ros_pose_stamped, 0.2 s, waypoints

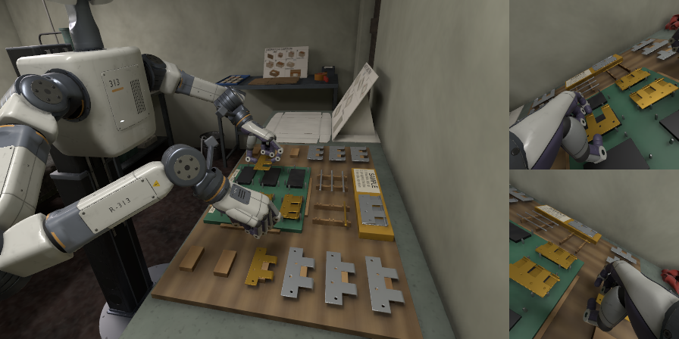R 537 -228 905, 0 26 -97, 100 6 2, 13, tips 18 27 107, 18 67 108, 6 44 74, -10 40 66, -22 39 59. L 499 63 916, 9 -25 -96, -99 7 -11, 27, tips 16 -18 107, 16 -76 108, 6 -45 64, -10 -43 56, -22 -41 51. Base. Camera 669 -704 1296, -23 86 -45, 97 22 -6
right_pose: {position: {x: 0.5366, y: -0.2282, z: 0.9049}, orientation: {x: -0.681, y: -0.721, z: -0.094, w: 0.088}}
right_gripper: {position: 0.0127}
right_thumb: {thumb_x: 0.0177, thumb_y: 0.0274, thumb_z: 0.1066}
right_index: {index_x: 0.0178, index_y: 0.0666, index_z: 0.1077}
right_middle: {middle_x: 0.0061, middle_y: 0.0436, middle_z: 0.0743}
right_ring: {ring_x: -0.0098, ring_y: 0.0403, ring_z: 0.0660}
right_little: {little_x: -0.0216, little_y: 0.0393, little_z: 0.0592}
left_pose: {position: {x: 0.4994, y: 0.0634, z: 0.9165}, orientation: {x: 0.673, y: -0.728, z: 0.122, w: 0.052}}
left_gripper: {position: 0.0270}
left_thumb: {thumb_x: 0.0164, thumb_y: -0.0184, thumb_z: 0.1069}
left_index: {index_x: 0.0162, index_y: -0.0761, index_z: 0.1078}
left_middle: {middle_x: 0.0064, middle_y: -0.0446, middle_z: 0.0637}
left_ring: {ring_x: -0.0105, ring_y: -0.0428, ring_z: 0.0561}
left_little: {little_x: -0.0217, little_y: -0.0413, little_z: 0.0509}
base: {forward: 0.0000, left: 0.0000, turn_left: 0.000}

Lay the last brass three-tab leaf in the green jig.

right_pose: {position: {x: 0.5449, y: -0.2643, z: 0.9038}, orientation: {x: -0.681, y: -0.722, z: -0.089, w: 0.087}}
right_gripper: {position: 0.0128}
right_thumb: {thumb_x: 0.0182, thumb_y: 0.0273, thumb_z: 0.1074}
right_index: {index_x: 0.0178, index_y: 0.0666, index_z: 0.1076}
right_middle: {middle_x: 0.0061, middle_y: 0.0438, middle_z: 0.0742}
right_ring: {ring_x: -0.0098, ring_y: 0.0404, ring_z: 0.0660}
right_little: {little_x: -0.0212, little_y: 0.0390, little_z: 0.0593}
left_pose: {position: {x: 0.4793, y: 0.0045, z: 0.9162}, orientation: {x: 0.672, y: -0.729, z: 0.120, w: 0.053}}
left_gripper: {position: 0.0117}
left_thumb: {thumb_x: 0.0161, thumb_y: -0.0244, thumb_z: 0.1057}
left_index: {index_x: 0.0173, index_y: -0.0688, index_z: 0.1056}
left_middle: {middle_x: 0.0064, middle_y: -0.0444, middle_z: 0.0644}
left_ring: {ring_x: -0.0107, ring_y: -0.0430, ring_z: 0.0559}
left_little: {little_x: -0.0212, little_y: -0.0413, little_z: 0.0508}
base: {forward: 0.0000, left: 0.0002, turn_left: 0.000}
